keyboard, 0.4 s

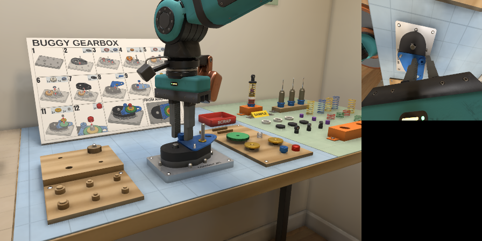R 3 179 570, 1 100 0, -78 1 62, 23. Camera 1044, 0 26 97, 100 0 0

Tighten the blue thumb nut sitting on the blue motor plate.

> q48
